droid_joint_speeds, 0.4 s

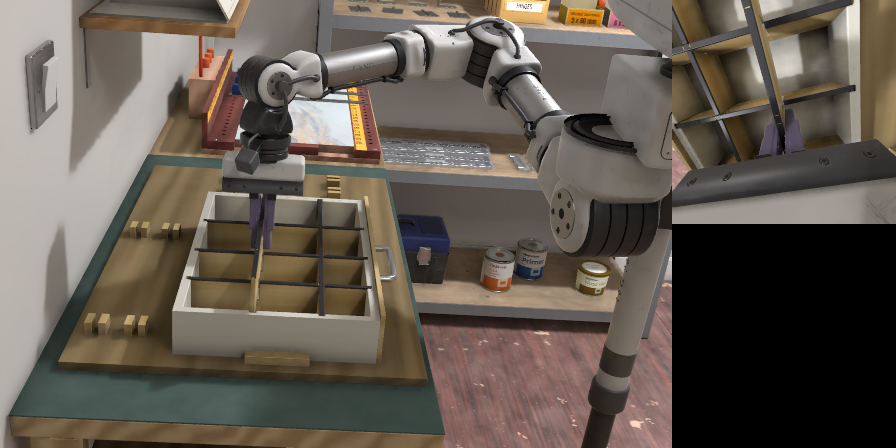R joints 76 109 -89 111 -66 81 120, 668 -123 85, -1 12 -99, 100 7 0, 5. Torso joints 607. Base. Camera 555 953 602, 1 -91 -41, -100 -4 7

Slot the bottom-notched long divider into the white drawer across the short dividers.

[-0.02, -0.10, -0.18, 0.06, -0.17, -0.14, 0.03, 1.00, 0.000, 0.000, 0.000, 0.000]
